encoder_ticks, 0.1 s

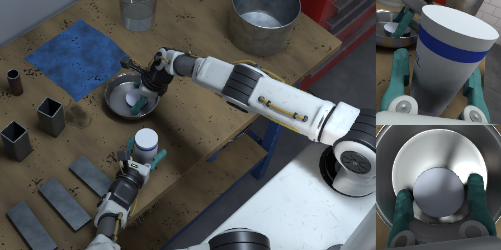R joints -12 97 -30 40 -106 -39 -77, 642 -121 28, 32 28 -91, 65 -76 0, 72. L joints 47 122 55 75 29 36 25, 490 -16 67, 39 -91 -9, -92 -40 0, 72. Torso joints 897. Camera -72 545 1421, 34 -43 -84, -70 -71 8
1907,3148,1703,2506,838,1604,1168,72,2586,3436,2676,2906,2373,2458,2334,72,897

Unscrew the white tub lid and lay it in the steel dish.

1893,3085,1716,2597,853,1609,1121,72,2630,3417,2649,2938,2369,2470,2332,72,897
